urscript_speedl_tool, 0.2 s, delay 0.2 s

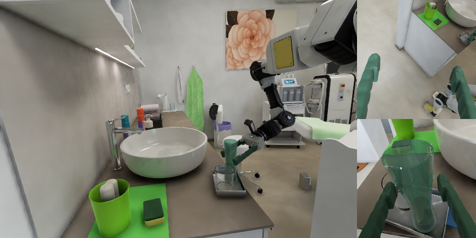R 210 355 722, -87 37 -33, -35 0 94, 74. L 330 -53 -225, -57 58 58, 66 -9 75, 124. Camera 1220, -1 22 97, 100 7 0

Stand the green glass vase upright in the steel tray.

speedl(in_tool([0.011, -0.003, -0.124, 0.00, -0.06, 0.01]), a=5) # right
rq_move(83) # right
speedl(in_tool([0.000, 0.000, 0.000, 0.00, 0.00, 0.00]), a=5) # left
rq_move(0) # left
